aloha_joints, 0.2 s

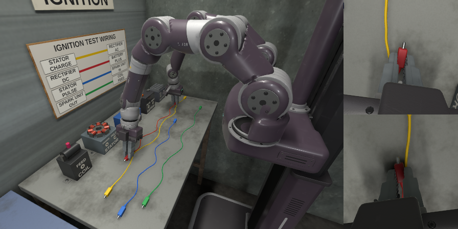R joints 7 53 20 87 -39 24 119, 474 -300 19, -1 -26 -97, -100 1 0, 12. L joints -6 47 31 77 -31 30 123, 481 203 20, -1 26 -97, 100 -1 -1, 12. Torso joints 761. Base. Camera 120 619 535, 32 -79 -53, -92 -39 1
[-0.102, 0.828, 0.548, 1.341, -0.545, 0.521, 2.146, 0.13, 0.130, 0.916, 0.342, 1.517, -0.673, 0.420, 2.075, 0.12, 0.761, 0.000, 0.000, 0.000]

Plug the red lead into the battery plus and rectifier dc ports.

[-0.123, 0.755, 0.546, 1.390, -0.542, 0.531, 2.119, 0.00, 0.137, 0.861, 0.336, 1.564, -0.678, 0.409, 2.004, 0.00, 0.761, 0.000, 0.000, 0.000]
